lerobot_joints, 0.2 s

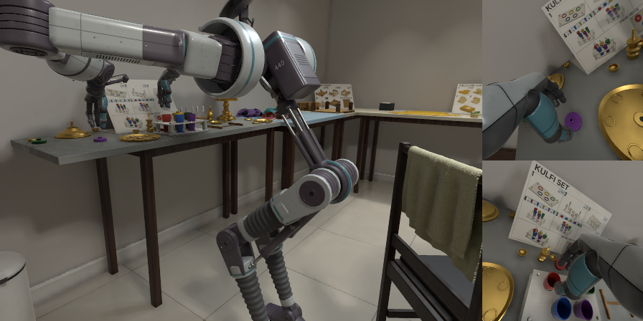R joints 142 31 -101 124 68 -94 112, 647 -12 967, 0 0 -100, 94 -34 0, 38, tips 21 30 153, 33 88 155, 9 88 154. L joints 143 71 -114 123 61 -56 55, 695 305 895, 2 0 -100, -99 12 -2, 60, tips 21 -17 153, 34 -98 155, 9 -98 155. Torso joints 324. Base. Camera -550 932 1047, 60 -77 -24, -79 -61 0
{"right_j1.pos": 142.2, "right_j2.pos": 31.1, "right_j3.pos": -101.1, "right_j4.pos": 124.3, "right_j5.pos": 67.5, "right_j6.pos": -94.3, "right_j7.pos": 112.4, "right_grip.pos": 32, "right_thumb_x.pos": 21.2, "right_thumb_y.pos": 29.9, "right_thumb_z.pos": 152.9, "right_index_x.pos": 33.4, "right_index_y.pos": 88.0, "right_index_z.pos": 154.8, "right_middle_x.pos": 8.6, "right_middle_y.pos": 87.8, "right_middle_z.pos": 153.9, "left_j1.pos": 143.3, "left_j2.pos": 71.0, "left_j3.pos": -114.2, "left_j4.pos": 122.8, "left_j5.pos": 61.0, "left_j6.pos": -56.2, "left_j7.pos": 55.0, "left_grip.pos": 51, "left_thumb_x.pos": 21.5, "left_thumb_y.pos": -17.5, "left_thumb_z.pos": 153.0, "left_index_x.pos": 33.6, "left_index_y.pos": -97.9, "left_index_z.pos": 154.7, "left_middle_x.pos": 9.3, "left_middle_y.pos": -98.1, "left_middle_z.pos": 154.7, "t1.pos": 324.5, "forward.pos": 0.0, "left.pos": 0.0, "turn_left.pos": 0.0}

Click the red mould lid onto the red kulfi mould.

{"right_j1.pos": 142.4, "right_j2.pos": 31.4, "right_j3.pos": -101.0, "right_j4.pos": 124.1, "right_j5.pos": 67.7, "right_j6.pos": -94.3, "right_j7.pos": 112.0, "right_grip.pos": 34, "right_thumb_x.pos": 21.2, "right_thumb_y.pos": 25.9, "right_thumb_z.pos": 152.9, "right_index_x.pos": 33.4, "right_index_y.pos": 90.0, "right_index_z.pos": 154.3, "right_middle_x.pos": 8.6, "right_middle_y.pos": 90.1, "right_middle_z.pos": 154.0, "left_j1.pos": 143.3, "left_j2.pos": 71.0, "left_j3.pos": -114.2, "left_j4.pos": 122.9, "left_j5.pos": 61.0, "left_j6.pos": -56.3, "left_j7.pos": 55.1, "left_grip.pos": 50, "left_thumb_x.pos": 21.2, "left_thumb_y.pos": -18.2, "left_thumb_z.pos": 153.4, "left_index_x.pos": 33.9, "left_index_y.pos": -98.3, "left_index_z.pos": 154.8, "left_middle_x.pos": 9.3, "left_middle_y.pos": -98.2, "left_middle_z.pos": 154.7, "t1.pos": 324.5, "forward.pos": 0.0, "left.pos": 0.1, "turn_left.pos": 0.0}
